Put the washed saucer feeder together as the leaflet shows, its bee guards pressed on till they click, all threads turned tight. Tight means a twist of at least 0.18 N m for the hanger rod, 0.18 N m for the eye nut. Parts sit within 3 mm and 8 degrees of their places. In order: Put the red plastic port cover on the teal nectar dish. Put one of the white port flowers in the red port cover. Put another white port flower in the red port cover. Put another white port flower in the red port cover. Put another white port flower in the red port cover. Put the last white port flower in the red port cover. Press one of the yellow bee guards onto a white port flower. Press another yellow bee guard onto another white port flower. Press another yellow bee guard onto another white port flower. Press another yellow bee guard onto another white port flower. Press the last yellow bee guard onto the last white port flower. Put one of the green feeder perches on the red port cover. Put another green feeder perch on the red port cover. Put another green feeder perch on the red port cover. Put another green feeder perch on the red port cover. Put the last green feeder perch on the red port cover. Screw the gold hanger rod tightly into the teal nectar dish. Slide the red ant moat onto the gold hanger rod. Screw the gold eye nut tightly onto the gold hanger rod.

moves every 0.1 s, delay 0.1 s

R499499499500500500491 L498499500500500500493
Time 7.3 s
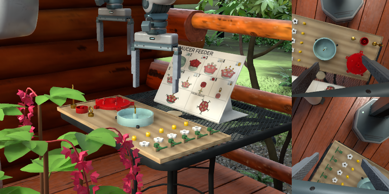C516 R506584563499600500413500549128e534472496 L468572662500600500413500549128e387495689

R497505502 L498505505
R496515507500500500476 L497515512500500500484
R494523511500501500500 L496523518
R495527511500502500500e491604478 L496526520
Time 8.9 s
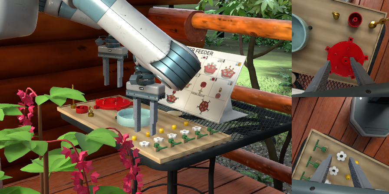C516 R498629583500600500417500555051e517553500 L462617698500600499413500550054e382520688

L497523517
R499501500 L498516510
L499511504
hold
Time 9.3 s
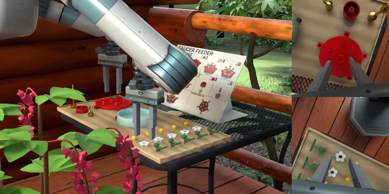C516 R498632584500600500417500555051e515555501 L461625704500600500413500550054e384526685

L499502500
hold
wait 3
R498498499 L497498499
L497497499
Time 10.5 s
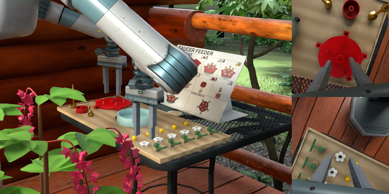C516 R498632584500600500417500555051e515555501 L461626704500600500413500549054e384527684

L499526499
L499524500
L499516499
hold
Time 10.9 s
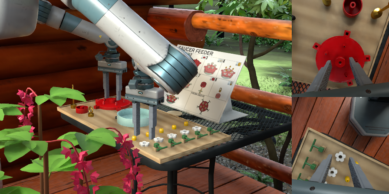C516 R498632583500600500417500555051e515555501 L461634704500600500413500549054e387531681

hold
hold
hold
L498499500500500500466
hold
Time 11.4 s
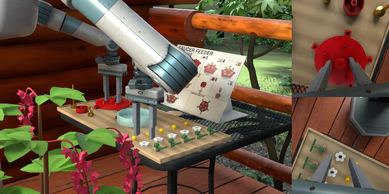C516 R498632584500600500417500555051e515555501 L461636704500600500413500550054e387533680

hold
hold
L499497499
L499487498
L501475495
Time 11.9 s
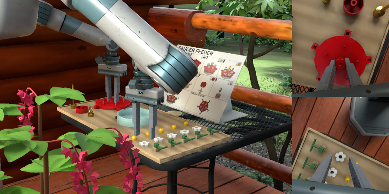C516 R498632584500600500417500555051e515555501 L461636704500600500413500550029e387533680

L507465483
L514463467
L521468452
L525474444
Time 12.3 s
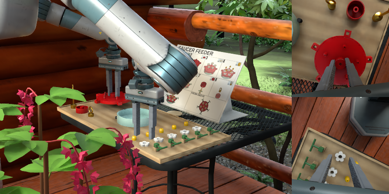C516 R498632584500600500417500555051e515555501 L464627700500600500413500549029e386527683

L527479439
L527481439
L527482439
L526482439
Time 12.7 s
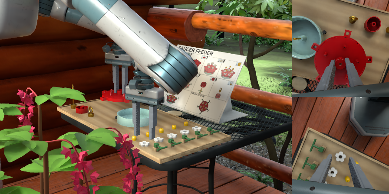C516 R498632583500600500417500555051e515555501 L473619680500600500413500549029e392523681

L527482439
L527483440
L524487446
L519492455
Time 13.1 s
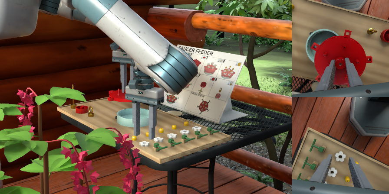C516 R498632584500600500417500555051e515555501 L482614660500600500413500549029e402521674

L513501469
L507509482
L502513492
L500511497
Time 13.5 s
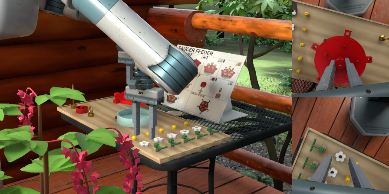C516 R498632583500600500417500555051e515556501 L488613648500600500413499549029e408522667

L499506499
hold
hold
hold
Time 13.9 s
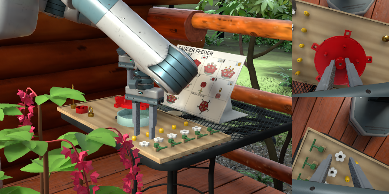C516 R498632584500600500417500555051e515556501 L489617648500600500413500550029e409524666

L498504499
L498510499
L498516499
L499517500
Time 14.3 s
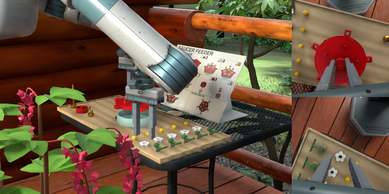C516 R498632584500600500417500555051e515556501 L488619647500600500413500549029e409525665

L499517500
L499517500
L499516499
L499515499
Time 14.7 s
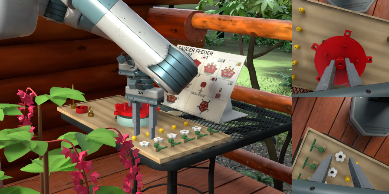C516 R498632583500600500417500555051e515555501 L488625648500600500413500550029e409528663

L499509500
hold
hold
hold
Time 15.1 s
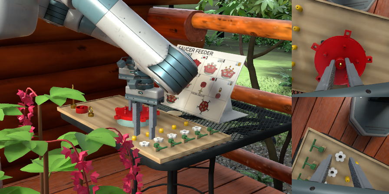C516 R498632584500600500417500555051e515555501 L489629648500600500413500550029e410531661

L498499499
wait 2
R499506500 L499499499500500500523
R499514500 L499497500
R499519500 L499487500
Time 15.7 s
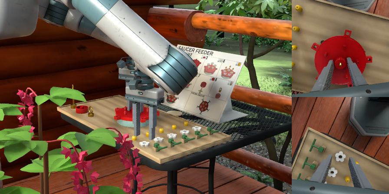C516 R498634584500600500417500555051e514556501 L488629647500600500413500550052e410531661

R499518500 L498476500
R499511499 L495466502500496500500
R499505499500500500471 L490463505500490500500
L482470510500477500500
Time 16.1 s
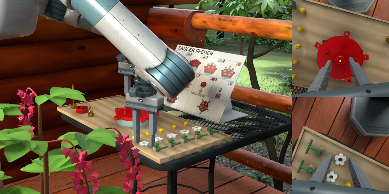C516 R498639583500600500417500555046e513558501 L488620648500600500411500546052e408525665

L475480515500466500500
L469490519500458500500
L467493521500454500497
L466495521499453500500
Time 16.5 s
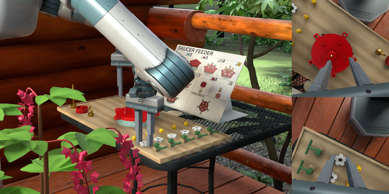C516 R498639584500600500417500556033e513558501 L480615653500600501401500511052e402523673

R498497500 L466495520499453500500
R498487502 L465495521500453500500
R496477507500501499500 L465495521500453500500
R491473524500504499500 L465495521500453500500
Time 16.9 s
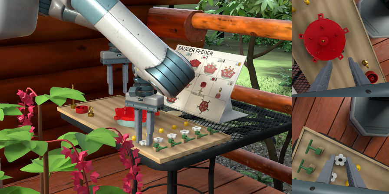C516 R498637584500600500417500556033e513558501 L469614660500600500409500458049e391523681

R484476542500507500500e492528543 L466495521500453500500
R479481557500509500500e485539559 L466495521500453500500
R478484564500510500500e488533569 L466495521500453500500
R477485565500511500500e499517574 L466495521500453500500
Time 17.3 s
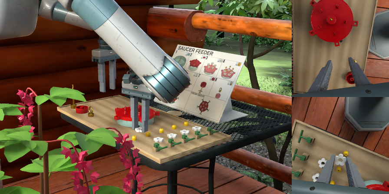C516 R493630598500600500422500562033e512564512 L458612667500600500445501416049e379524688

R477486565500510500500e509502577 L466495521500453500500
R477486565500510500500e513492577 L466495520499453500500
R478486563501510500500e509489575 L465495521499453500500
R480486558501509500500e505488567 L465495521500453500500
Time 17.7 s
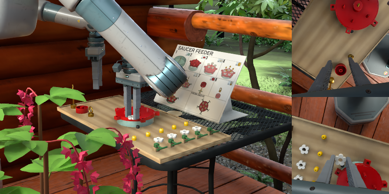C516 R486625620501600500430501571033e513568537 L447611674500600500497500400049e367526693

R482488550501508500500e500491557 L465495521500453500500
R486490539501507500500 L466495520500453500500
R489493529 L466495520500453500500
R493498518500503501500 L466495520500454500500
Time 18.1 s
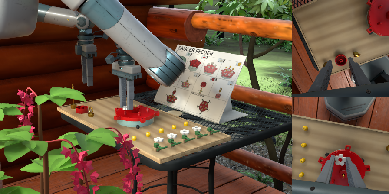C516 R480622636501600500437500577033e513565557 L435609681501600500549500413049e354527696

R496503509 L466495521500454501500
R497503504500501500500 L466495521500454501500
L468496520500455500500
L474500516500463500500
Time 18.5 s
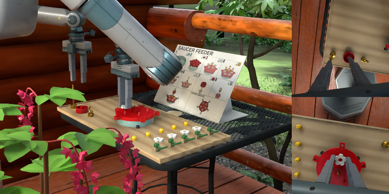C516 R479623640500600500438500579033e511565562 L424608689500600500587500451049e342529697

L481504511500473500500
L489505506
L495502502500493500500
hold
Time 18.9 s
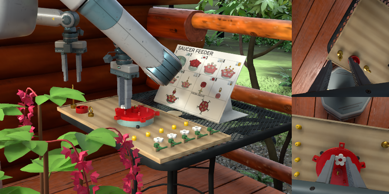C516 R478623640500600500438500579033e511565562 L418609692500600500598500479049e334531697

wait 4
L500500499
hold
hold
hold
R500506499 L500499499
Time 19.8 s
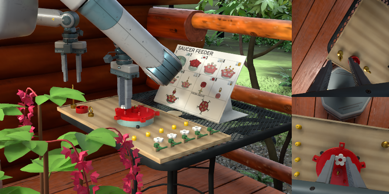C516 R478623640500600500438500579033e511565562 L418609692500600500598500480049e333531697

R500512499
R500517499
R499517499
R499512499
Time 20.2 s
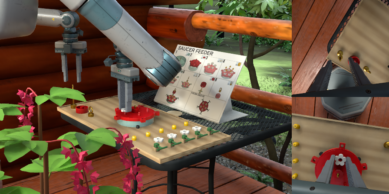C516 R479627640500600500438500579033e511566562 L418609692500600500598500480049e334531697

hold
hold
hold
hold
R499500499500500500510
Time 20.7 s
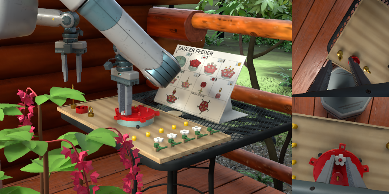C516 R479629640500600500438500579033e510567561 L418609692500600500598500480049e334531697

R499500499500500500508
hold
hold
R500492500
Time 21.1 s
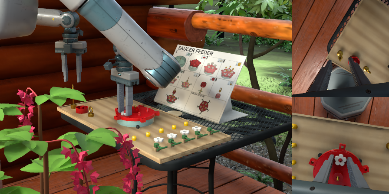C516 R478629640500600500438500579041e510567561 L418609692500600500598500480049e334531697

R500481499
R506475491500501500500
R516479475500504500503e513492478
R527489460500508500504e517492459
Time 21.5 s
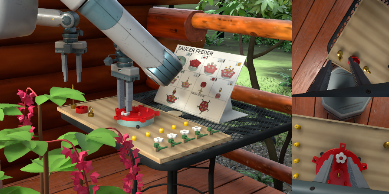C516 R479624639500600500439500579041e511565561 L418609692500600500598500480049e334531697

R533500450500510500500e518490446
R536507445500511500500e518487440
R537510444500510500500e517483438
R537511444500511500503e516480439
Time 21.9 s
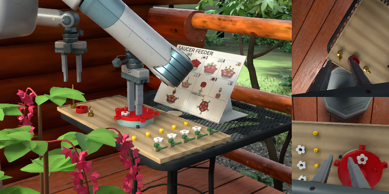C516 R491624623500600500448500585045e517562545 L418609692500600500598500480049e333531697

R538511444500511500500e514477440
R537511445500511500500
R535510447500510500500 L499499500
R529511455500508500500
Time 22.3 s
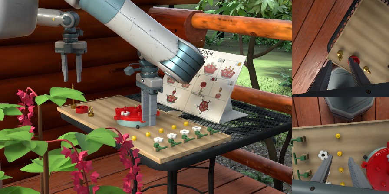C516 R503628604500600500459500591048e523555524 L418609692500600500598500480049e333531697

R521512468500506500500
R512510482500504500503
R505506491
hold
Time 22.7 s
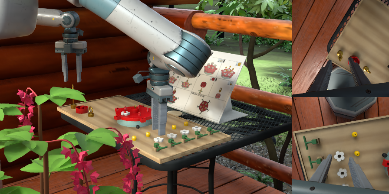C516 R511632594500600501466499594051e525547512 L418609692500600500598500480049e333531697

hold
hold
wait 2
R498507501
R498514501
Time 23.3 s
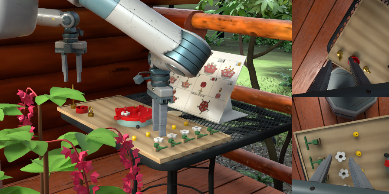C516 R511632593500600500466500594051e525547511 L418609692500600500598500480049e334531697

R498519501
R499517500
R499511500500500499500
hold
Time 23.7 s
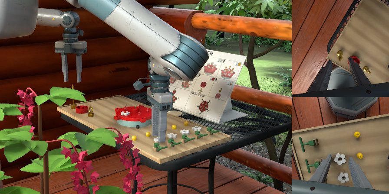C516 R511638594500600500466500594051e523550512 L418609692500600500598500480049e334531697

hold
hold
hold
R499499500500500500470
hold
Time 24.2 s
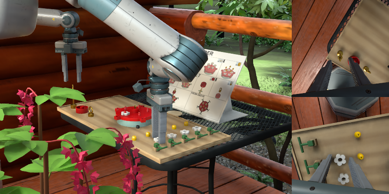C516 R511639594500600500466500594051e523551512 L418609692500600500598500480049e334531697

hold
hold
R498492500
R497480502
R492471513500501500500
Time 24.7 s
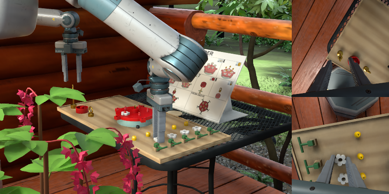C516 R511639594500600500466500594033e523551512 L418609692500600500598500480049e334531697

R483470530500504500500
R474474546500507500500
R469479557500509500500
R467482561500509500500e482534565
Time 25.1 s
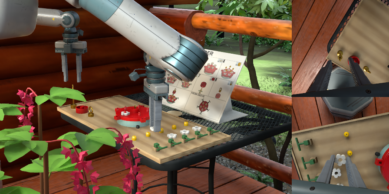C516 R506630602500600500469500595033e523552519 L418609692500600500598500480049e334531697

R466484562500509500500e479531568
R466484562500509500500e477527569
R466484562500509499500e482515571
R466484562500509499500e487504572
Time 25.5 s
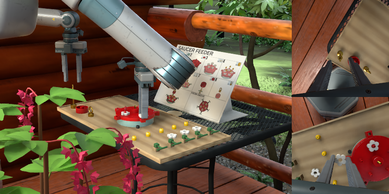C516 R494624625500600500481500598033e515564546 L418609692500600500598500480049e334531697

R467484562501509499500e492492572
R469486558501508500500e489491566
R472488552501508500500e486492558
R477495540501506501500e489492545
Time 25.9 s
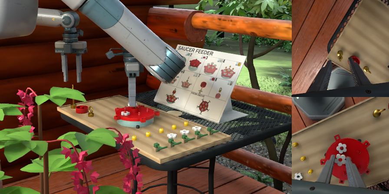C516 R484620643501600500490500600033e513563564 L418609692500600500598500480049e334531697

R485504527501504500500e493493530
R492511514e496496516
R496512506
R499509502
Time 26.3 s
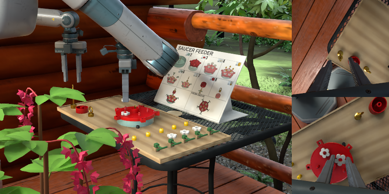C516 R478620654501600500496500600033e510561576 L418609692500600500598500480049e333531697

hold
hold
hold
hold
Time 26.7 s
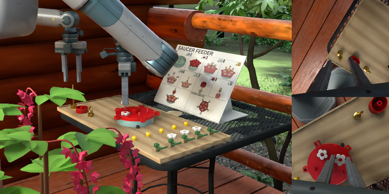C516 R478623655500600500496500600033e509561576 L418609692500600500598500480049e333531697

hold
hold
R500499498
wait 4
R499506499500502500500
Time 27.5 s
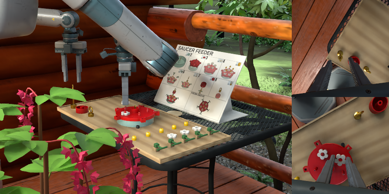C516 R478623655500600500496500600033e509561575 L418609692500600500598500480049e333531697

R499512499
R499517499500502500500
R499516499
R499511499
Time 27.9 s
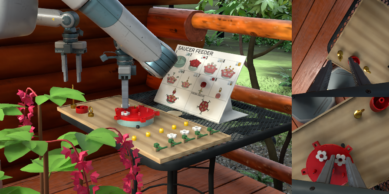C516 R478628655500600500498500600033e508563575 L418609692500600500598500480049e333531697

hold
R500501499
hold
hold
R500499500500500500510
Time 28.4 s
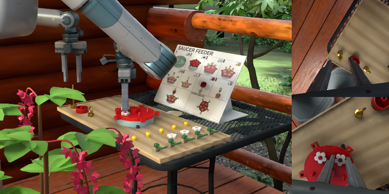C516 R478629655500600500498500600033e508563575 L418609692500600500598500480049e333531697

R500499500500500500508
hold
R499499499
R499493499
